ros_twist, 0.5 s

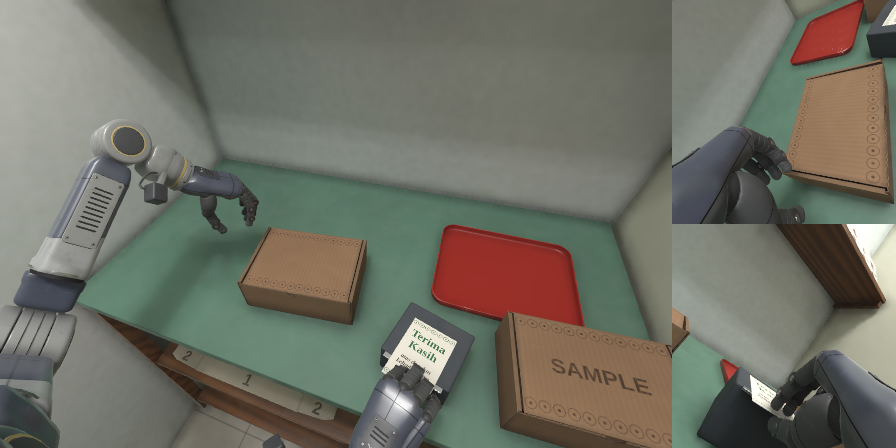R 374 -17 900, 74 -21 -64, 62 -17 77, 6, tips 15 35 125, 21 54 126, 4 57 125, -13 52 122, -28 53 109. L 520 376 981, -1 0 -100, -75 66 1, 37, tips 15 -21 125, 21 -73 125, 4 -73 125, -12 -73 122, -27 -75 109. Base. Camera 180 -17 1411, 65 31 -69, 38 -92 -6

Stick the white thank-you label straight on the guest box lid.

right_twist: {linear: {x: 0.001, y: 0.001, z: 0.022}, angular: {x: 0.00, y: 0.00, z: 0.00}}
right_gripper: {position: 0.000}
right_thumb: {thumb_x: 0.000, thumb_y: 0.012, thumb_z: -0.004}
right_index: {index_x: -0.001, index_y: -0.003, index_z: -0.003}
right_middle: {middle_x: 0.001, middle_y: -0.007, middle_z: -0.002}
right_ring: {ring_x: 0.001, ring_y: -0.003, ring_z: -0.002}
right_little: {little_x: 0.000, little_y: 0.000, little_z: 0.000}
left_twist: {linear: {x: 0.000, y: 0.000, z: 0.000}, angular: {x: 0.00, y: 0.00, z: 0.00}}
left_gripper: {position: 0.037}
left_thumb: {thumb_x: 0.000, thumb_y: 0.000, thumb_z: 0.000}
left_index: {index_x: 0.000, index_y: 0.000, index_z: 0.000}
left_middle: {middle_x: 0.000, middle_y: 0.000, middle_z: 0.000}
left_ring: {ring_x: 0.000, ring_y: 0.000, ring_z: 0.000}
left_little: {little_x: 0.000, little_y: 0.000, little_z: 0.000}
cmd_vel: {linear: {x: 0.000, y: 0.000}, angular: {z: 0.000}}
